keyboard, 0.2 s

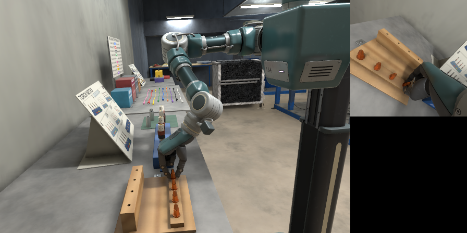R -24 343 557, 0 100 0, -100 0 -6, 1, tips 15 35 124, 16 58 125, 6 44 72, -10 40 63, -21 39 57. Base. Camera 1180, -2 29 96, 100 5 0

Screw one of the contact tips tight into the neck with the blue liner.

> a1 r19 w4 q1 x1 middle 0 0 -2 ring 0 0 -2
